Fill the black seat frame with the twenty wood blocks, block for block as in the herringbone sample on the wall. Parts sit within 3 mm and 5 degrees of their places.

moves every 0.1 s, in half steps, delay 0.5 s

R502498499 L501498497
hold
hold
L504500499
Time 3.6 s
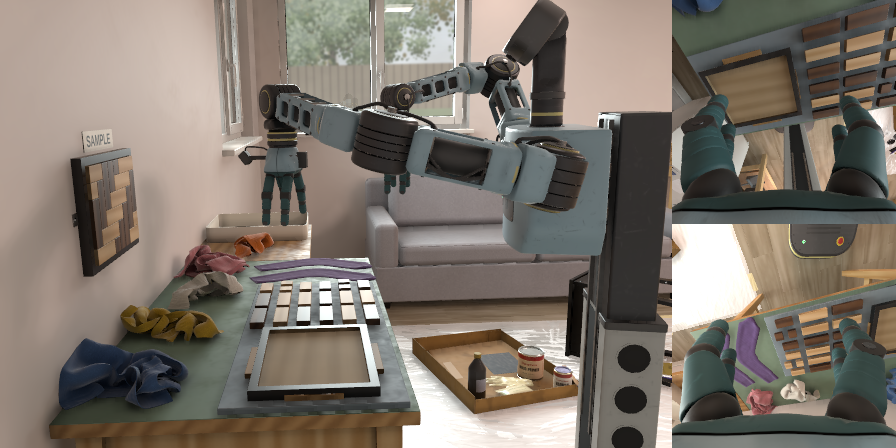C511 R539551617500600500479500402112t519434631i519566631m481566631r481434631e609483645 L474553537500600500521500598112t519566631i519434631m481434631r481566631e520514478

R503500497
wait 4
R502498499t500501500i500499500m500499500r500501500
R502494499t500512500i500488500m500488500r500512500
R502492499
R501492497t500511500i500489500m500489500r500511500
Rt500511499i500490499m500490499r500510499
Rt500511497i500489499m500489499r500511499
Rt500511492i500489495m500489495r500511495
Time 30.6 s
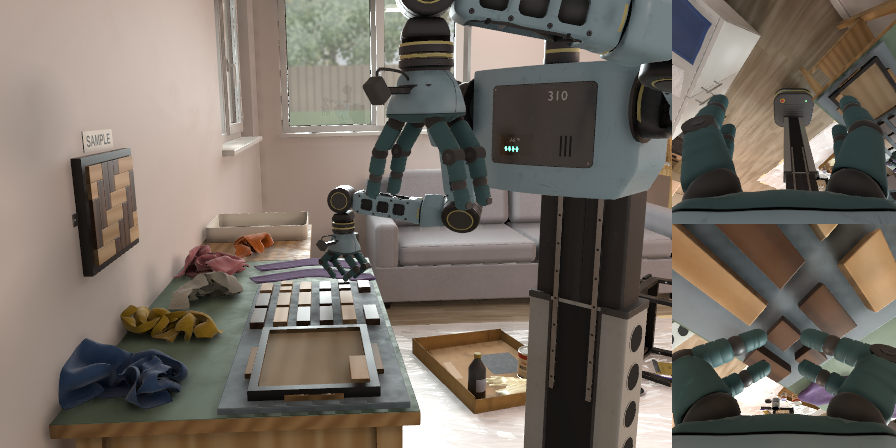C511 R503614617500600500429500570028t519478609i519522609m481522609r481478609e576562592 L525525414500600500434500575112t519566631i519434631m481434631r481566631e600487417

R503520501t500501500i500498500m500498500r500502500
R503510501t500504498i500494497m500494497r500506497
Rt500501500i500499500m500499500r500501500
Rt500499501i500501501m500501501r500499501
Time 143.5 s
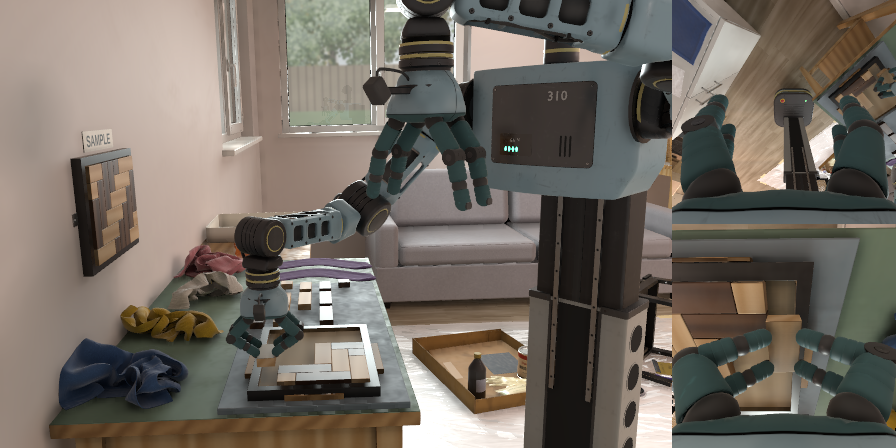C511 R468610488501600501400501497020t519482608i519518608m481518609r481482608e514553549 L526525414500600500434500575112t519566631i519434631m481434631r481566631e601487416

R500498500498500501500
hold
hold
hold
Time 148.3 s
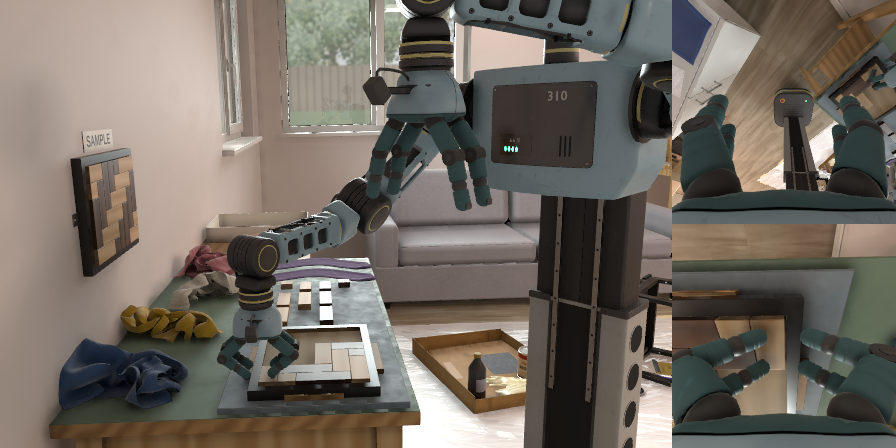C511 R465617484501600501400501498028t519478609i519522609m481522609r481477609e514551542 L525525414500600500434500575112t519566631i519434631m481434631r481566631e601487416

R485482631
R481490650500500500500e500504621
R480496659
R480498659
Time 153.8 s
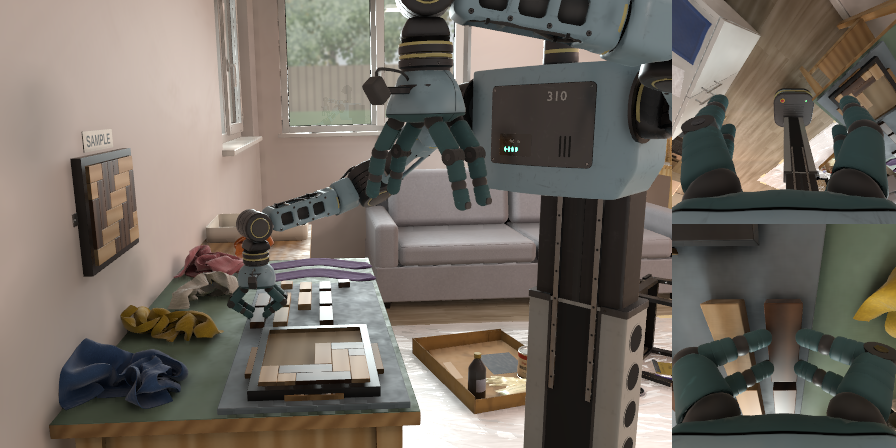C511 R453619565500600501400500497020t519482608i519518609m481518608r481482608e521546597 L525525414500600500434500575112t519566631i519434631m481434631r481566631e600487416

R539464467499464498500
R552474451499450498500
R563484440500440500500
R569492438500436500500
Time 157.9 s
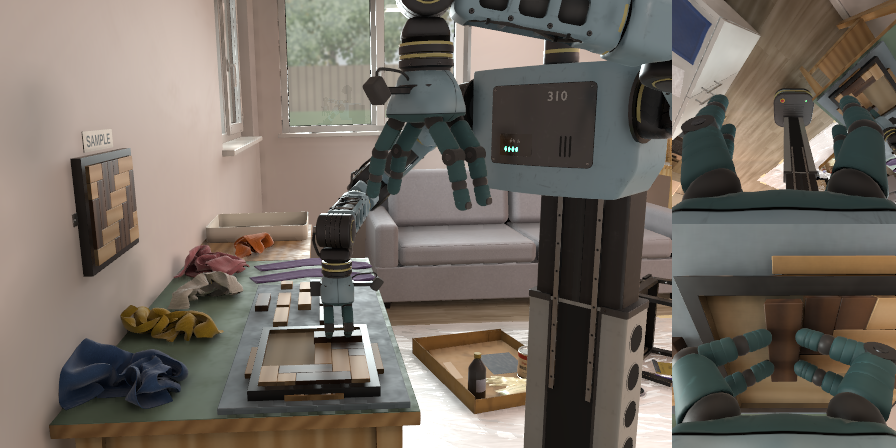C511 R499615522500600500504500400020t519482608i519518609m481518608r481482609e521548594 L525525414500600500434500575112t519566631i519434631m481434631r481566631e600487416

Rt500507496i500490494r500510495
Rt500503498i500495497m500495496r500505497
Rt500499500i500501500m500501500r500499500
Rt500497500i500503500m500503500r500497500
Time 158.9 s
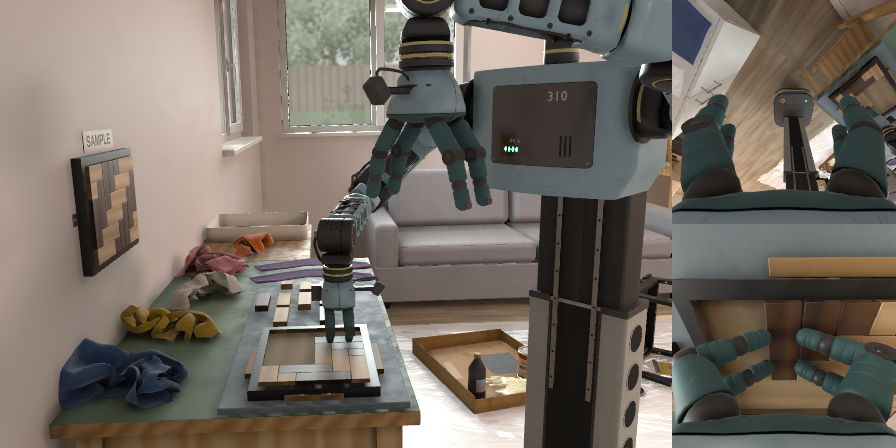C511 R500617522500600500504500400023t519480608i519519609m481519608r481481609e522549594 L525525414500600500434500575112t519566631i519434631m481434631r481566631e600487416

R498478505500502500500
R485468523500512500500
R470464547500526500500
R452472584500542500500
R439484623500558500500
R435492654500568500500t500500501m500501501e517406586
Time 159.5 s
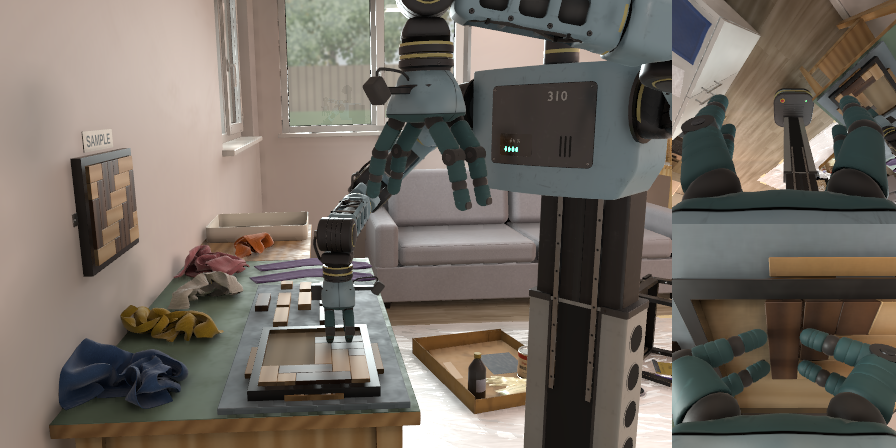C511 R499616522500600500504500400028t519478608i519522609m481522608r481478609e522549594 L525525414500600500434500575112t519566631i519434631m481434631r481566631e600487416

R443496670500574500500e534408586
R458496675501574502500e563436577
R473498676501576502500e595474567
R488496677503576501500e631526548
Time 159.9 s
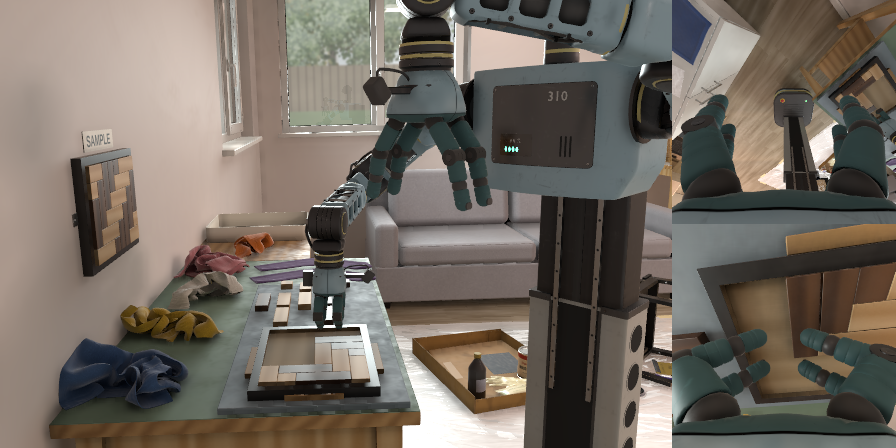C511 R494611530500600500488500401028t519478608i519522609m481522608r481478609e521544599 L525525414500600500434500575112t519566631i519434631m481434631r481566631e600487416

R505498675504578500500e646554525
R507500674504578500500e637568501
R499502671504578499500e599552491
R486506669504576499500
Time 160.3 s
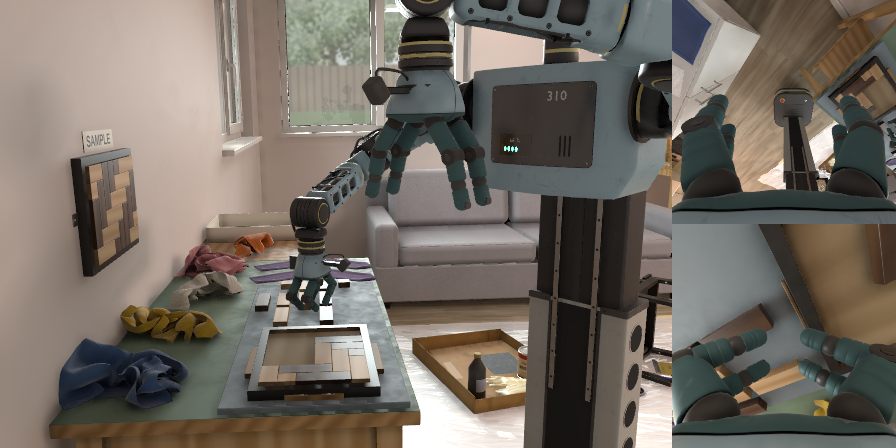C511 R484611560500600498446498416028t519478609i519522609m481523609r481478609e530529616 L525525414500600500434500575112t519566631i519434631m481434631r481566631e600487416

R477508668504576499500
R474512655504570499500
R477518634502562499500
R485518599502548499500
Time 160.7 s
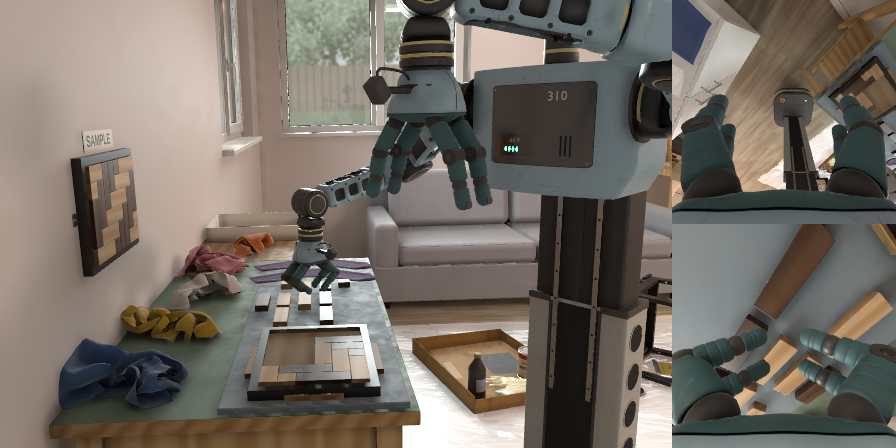C511 R484610584499600498419498441028t519478609i519522609m481523609r481478609e547535619 L526525414500600500434500575112t519566631i519434631m481434631r481566631e600487416

R492516565503532501500
R497510533
hold
hold
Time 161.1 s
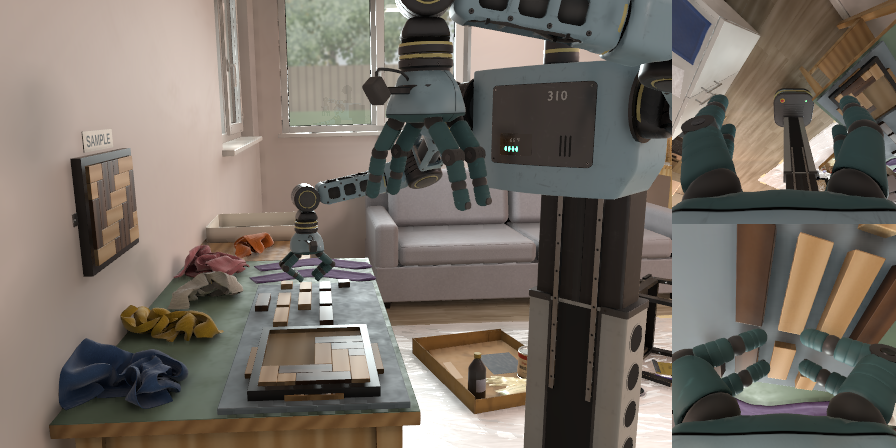C511 R479612613500600499402500482028t519478609i519522609m481523609r481478609e553539618 L525525414500600500434500575112t519566631i519434631m481434631r481566631e600487417

hold
hold
hold
hold
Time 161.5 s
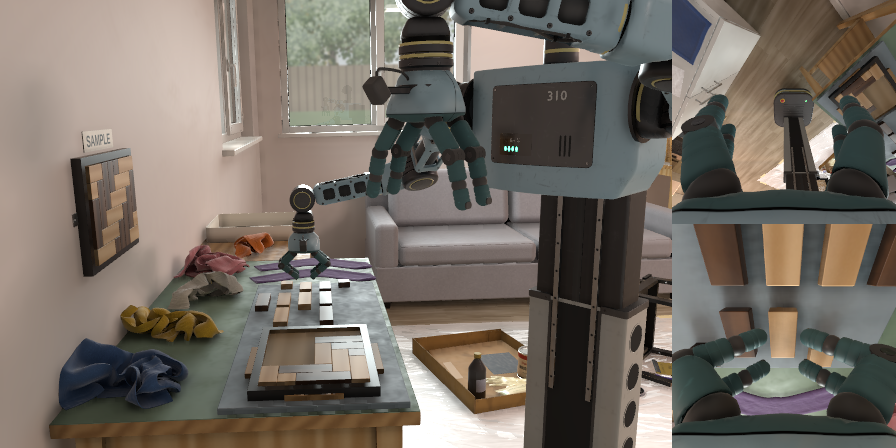C511 R477614621500600499400500496028t519478609i519522609m481523609r481478609e552540617 L525525414500600500434500575112t519566631i519434631m481434631r481566631e600487416

R506508498500502500500
R507518495499502498500
R507528495
R506532498
R504526499
R502518499
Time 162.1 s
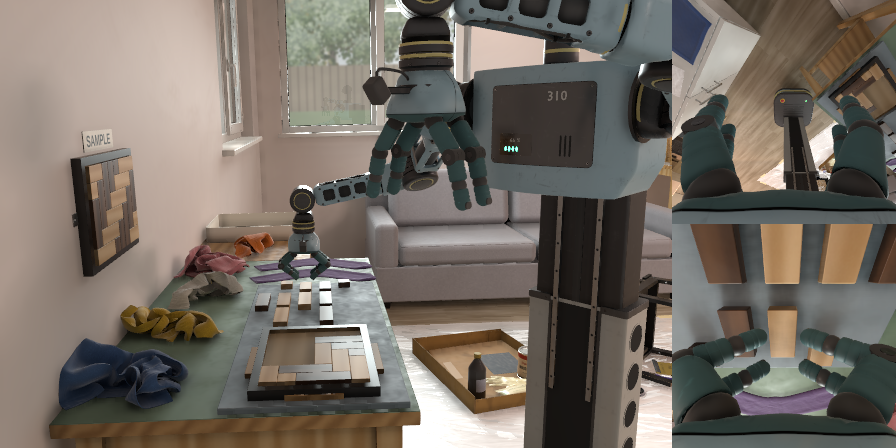C511 R477614621499600500400499496028t519478609i519522609m481523609r481478609e552540617 L525525414500600500434500575112t519566631i519434631m481434631r481566631e600487416

R502508499
hold
hold
hold
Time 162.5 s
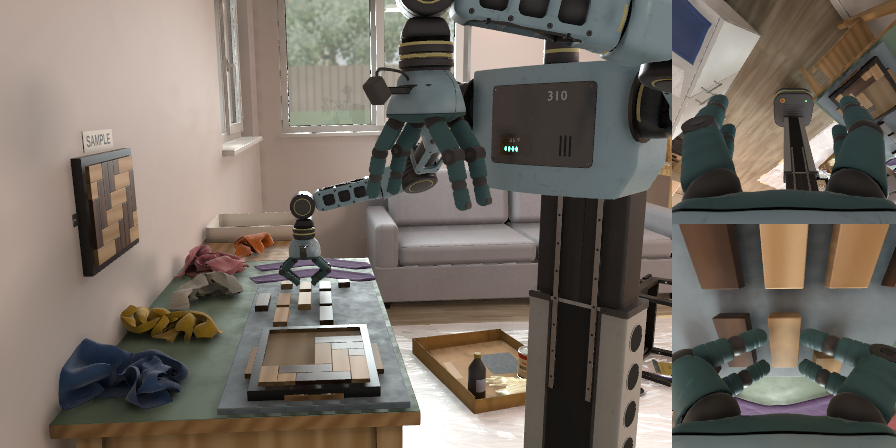C511 R478619621501600500400501497028t519478609i519522609m481523609r481478609e551542616 L525525414500600500434500575112t519566631i519434631m481434631r481566631e600487416

Rt500505500i500495501m500495500r500505501
hold
Rt500505499i500498500m500495499r500505500
Rt500501498i500498498m500498498r500502498
Rt500502498i500495496m500496497r500504497
Rr500503497
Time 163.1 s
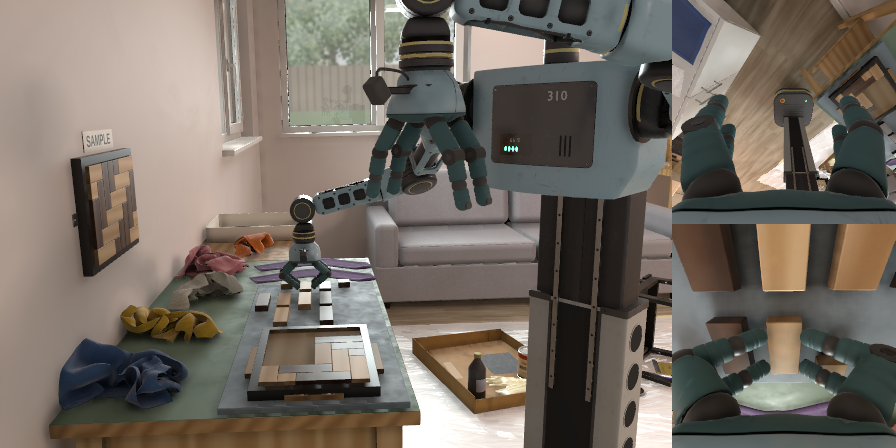C511 R478620620500600500400500497028t519478609i519522609m481523609r481478609e551542615 L525525414500600500434500575112t519566631i519434631m481434631r481566631e600487416

hold
Ri500497499m500498500r500502499
R503498501
Rt500502499i500496498m500497499r500503498
R503496501r500504498
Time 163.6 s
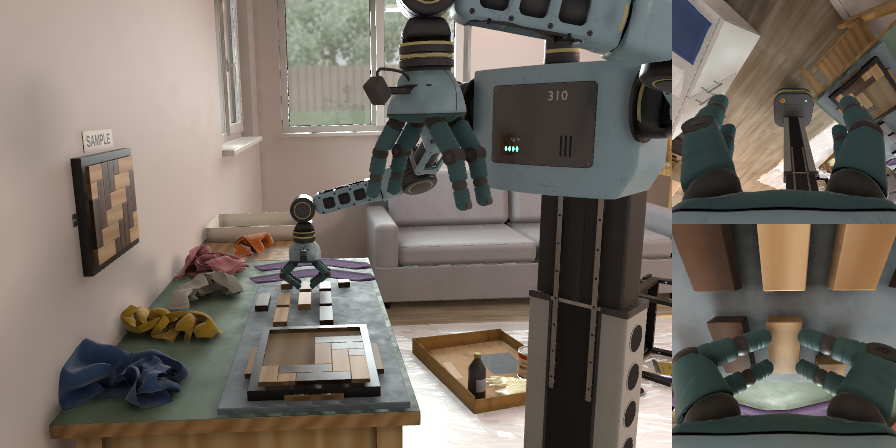C511 R478620620500600500400500497020t519482608i519518608m481518608r481482608e551542615 L525525414500600500434500575112t519566631i519434631m481434631r481566631e600487417

Ri500495498m500496498
R504494499t500503498i500494497m500495497r500505497
R504492499r500506497
R504486499t500504498i500493496m500494496r500507496
R502480499i500492495m500493496
R502470499t500505497r500508495
R503462497i500491494m500492495
R508456482t500506497m500491495r500509494
R514456463i500490494
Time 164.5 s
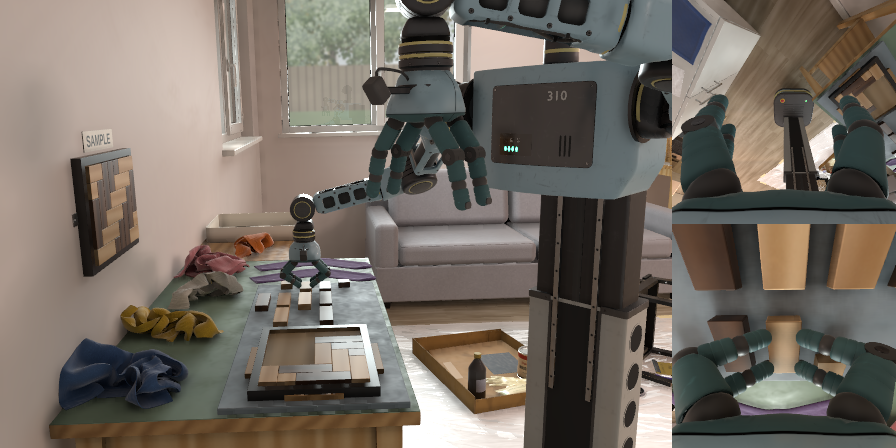C511 R478619621500600500400500497020t519482608i519518608m481518608r481482608e551542616 L525525414500600500434500575112t519566631i519434631m481434631r481566631e600487416

R524464438
R531476416
R535486398e523506498
R538494390e519508495
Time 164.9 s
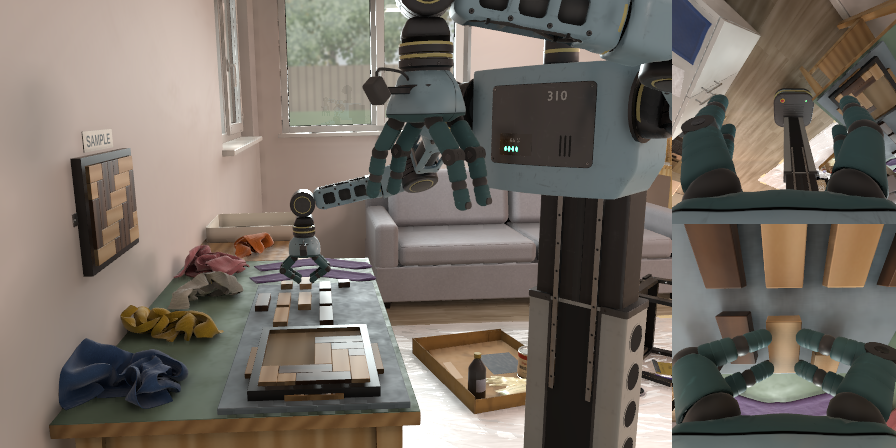C511 R478615620500600500400500497020t519482608i519518608m481518608r481482608e552541617 L525525414500600500434500575112t519566631i519434631m481434631r481566631e600487416

R541498385e514510493
R541500385
R541498385
R537498386
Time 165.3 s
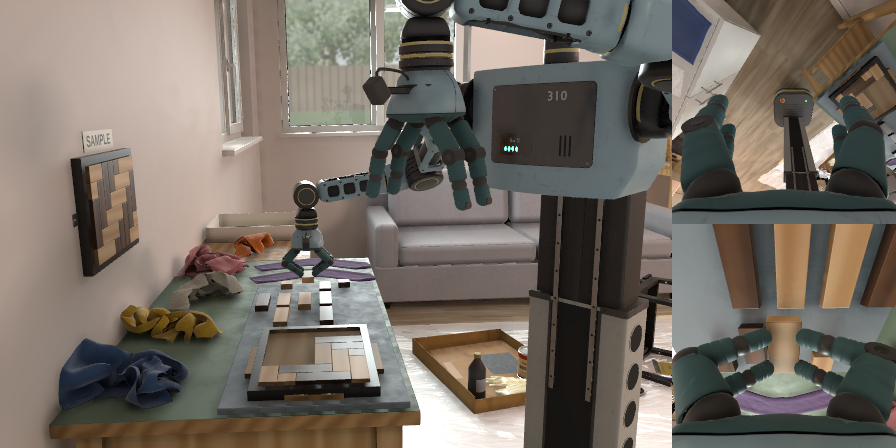C511 R480610612500600500400500497020t519482608i519518608m481518608r481482608e556541617 L525525414500600500434500575112t519566631i519434631m481434631r481566631e600487417

R531498386
R522500387
R517500385
R519498384
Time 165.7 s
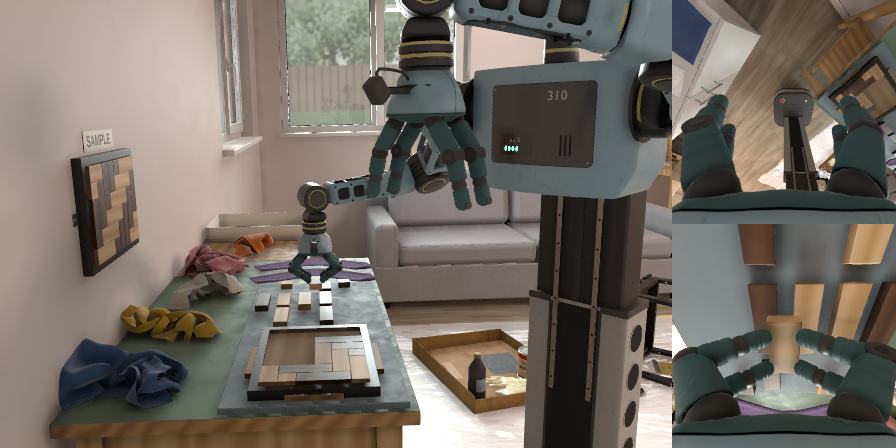C511 R486609595500600501400500497020t519482608i519518608m481518608r481482608e559542616 L525525414500600500434500575112t519566631i519434631m481434631r481566631e600487417

R525498382
R535498381
R543498380
R552498381
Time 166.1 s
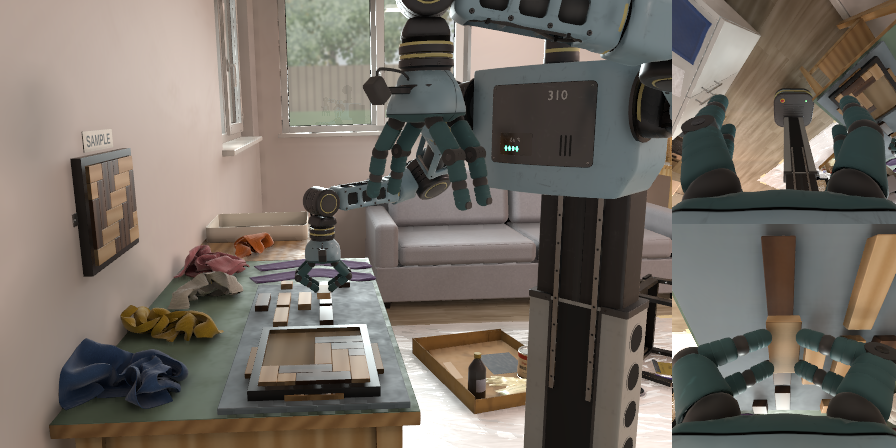C511 R491609574500600501400500497020t519482608i519518608m481518608r481482608e556547612 L526525414500600500434500575112t519566631i519434631m481434631r481566631e600487417

R556502392
R554510410
R544514435
R532512459
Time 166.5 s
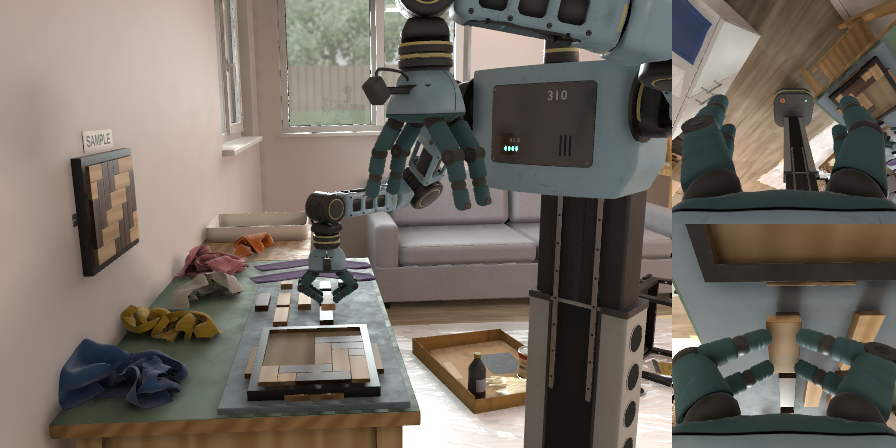C511 R494609558500600501400500497020t519482608i519518608m481518608r481482608e551551608 L525525414500600500434500575112t519566631i519434631m481434631r481566631e600487416

R520508478500500500500
hold
R505500496
hold
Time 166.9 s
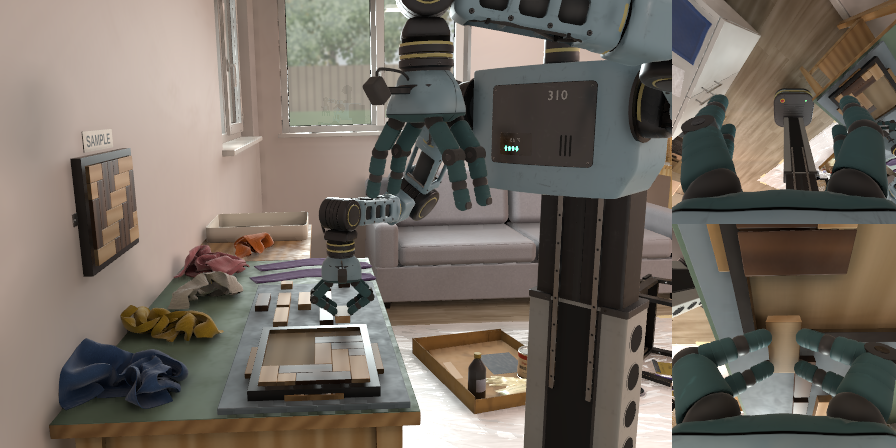C511 R503610538500600501400500497020t519482608i519518608m481518608r481482608e548558600 L525525414500600500434500575112t519566631i519434631m481434631r481566631e600487416

hold
hold
hold
hold
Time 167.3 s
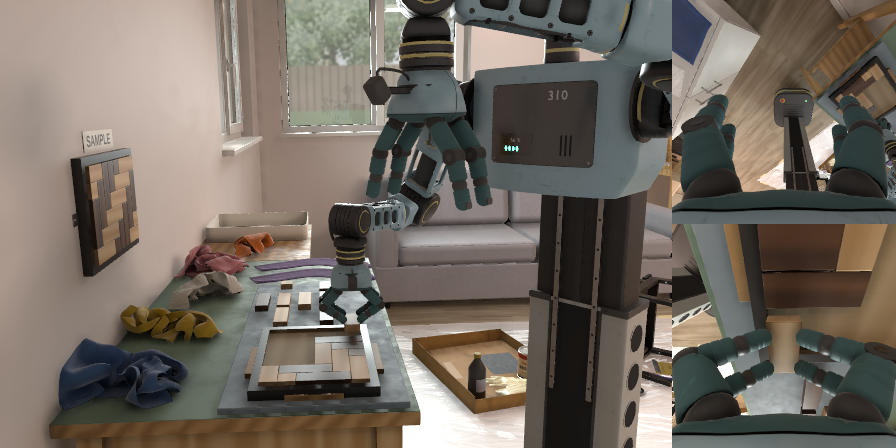C511 R506612534500600501400500497020t519482608i519518608m481518608r481482608e548559598 L526525414500600500434500575112t519566631i519434631m481434631r481566631e600487416

hold
Ri500490493
R501500502
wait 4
R502500506
R503502509498498501500
R503506509
R502510506
R502512499
R503514497
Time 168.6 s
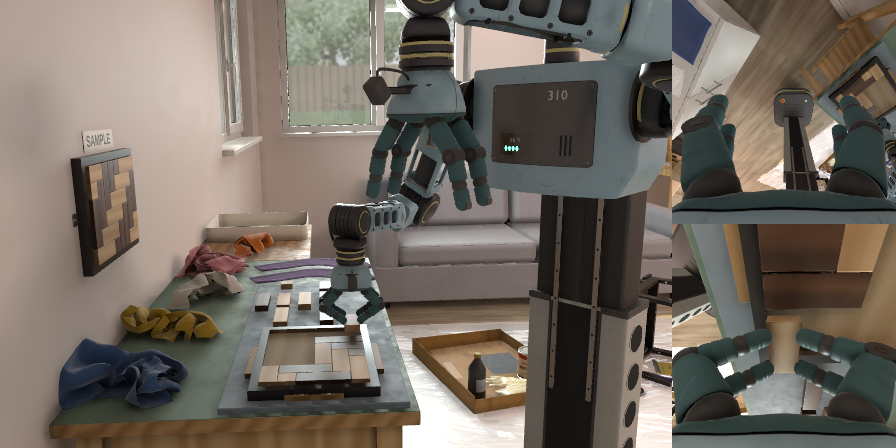C511 R506612534500600501400500497020t519482608i519518608m481518608r481482608e548559598 L526525414500600500434500575112t519566631i519434631m481434631r481566631e600487416

R503512497
R506514498
R504512499
R504512500
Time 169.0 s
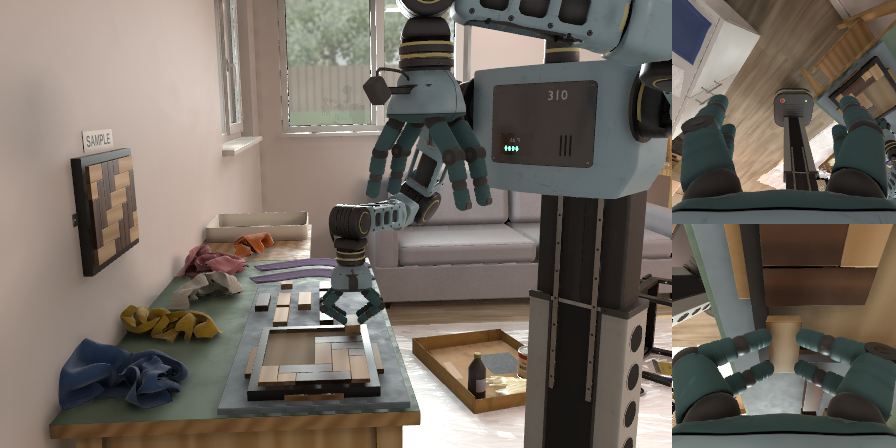C511 R506613536500600500400500496020t519482608i519518608m481518608r481482608e549558599 L526525414500600500434500575112t519566631i519434631m481434631r481566631e600487416

R503498501
hold
hold
hold
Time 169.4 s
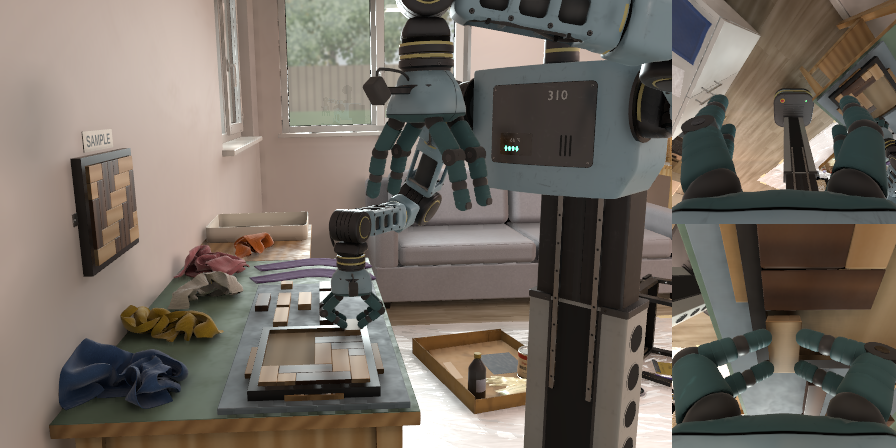C511 R506615535500600500400500496020t519482608i519518608m481518608r481482608e550559599 L525525414500600500434500575112t519566631i519434631m481434631r481566631e600487416

hold
hold
R503488501i500489492r500509495
R501478502
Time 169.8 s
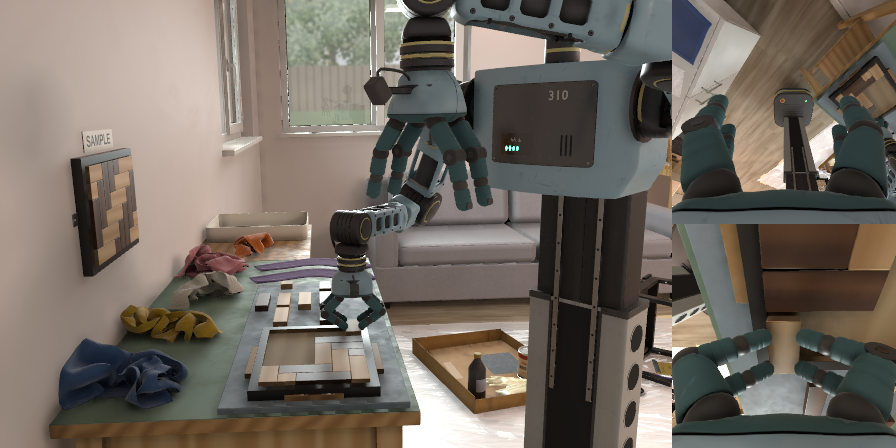C511 R507615535500600500400500496020t519482608i519518608m481518608r481482607e550559599 L525525414500600500434500575112t519566631i519434631m481434631r481566631e600487416

R501474504501502502500
R501480504
hold
hold
